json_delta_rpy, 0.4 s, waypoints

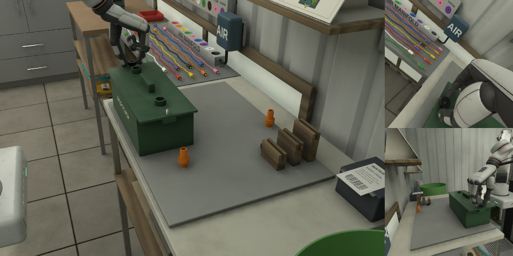R 539 390 161, 0 0 -100, 99 14 0, 15, tips 21 41 177, 22 91 178, 9 63 99, -14 59 88, -31 58 79. Base. Camera 321 -763 612, 30 80 -52, 94 -35 0

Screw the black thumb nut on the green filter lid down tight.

{"arm": {"position": {"x": 0.1, "y": 0.1, "z": -0.1}, "grip": 0.04, "thumb": {"thumb_x": -20.7, "thumb_y": 7.7, "thumb_z": -0.4}, "index": {"index_x": 19.7, "index_y": -6.0, "index_z": -0.4}, "middle": {"middle_x": -0.1, "middle_y": -0.1, "middle_z": 0.0}, "ring": {"ring_x": 0.0, "ring_y": 0.0, "ring_z": 0.2}, "little": {"little_x": 0.3, "little_y": 0.0, "little_z": 0.0}}, "base": {"forward": -0.1, "left": 0.0, "turn_left": 0.0}}
